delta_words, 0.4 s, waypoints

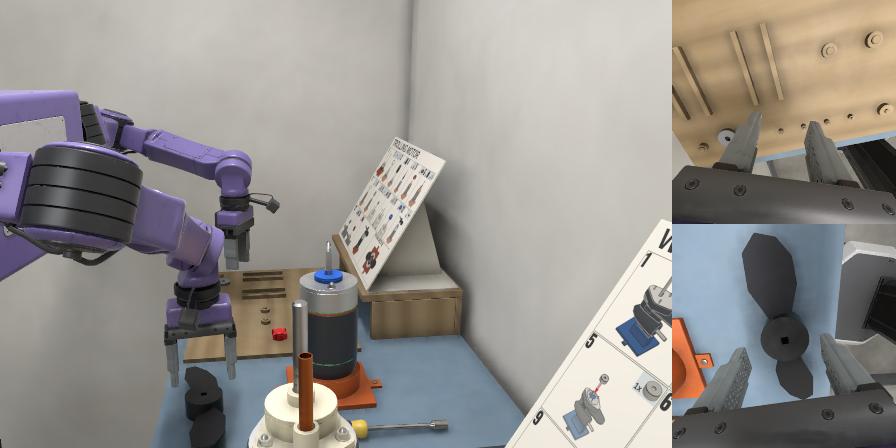R -209 465 819, 0 100 0, -96 0 -27, 76. L -226 428 1263, 0 100 -1, -27 -1 -96, 49. Base. Camera 535, 0 26 97, 100 0 0

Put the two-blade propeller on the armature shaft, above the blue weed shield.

R down 6 close 1 L left 60 down 53 away 103 tipaway 1 ccw 14 B500500500
